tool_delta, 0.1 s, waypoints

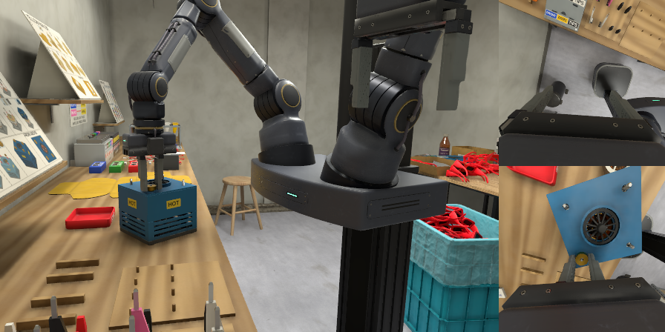R -225 197 848, 1 100 0, 81 -1 58, 23. L 171 -6 435, 0 100 0, -47 0 88, 110. Base. Camera 337, 0 17 99, 100 -2 0

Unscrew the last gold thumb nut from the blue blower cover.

R501499500501500498487 L500501500500500500500 B500500501
